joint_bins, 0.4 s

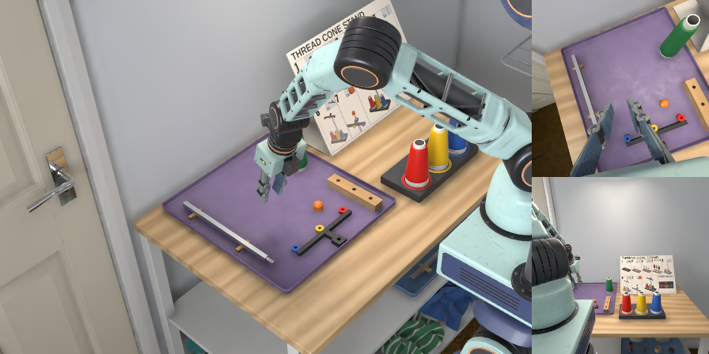R joints -46 49 -37 108 54 20 -19, 570 127 126, 32 -6 -94, -13 -99 2, 32. Torso joints 438. Base. Camera -394 1028 1287, 56 -52 -65, -72 -69 -7

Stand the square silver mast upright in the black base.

118 160 126 80 117 146 154 59 128 128 128 128
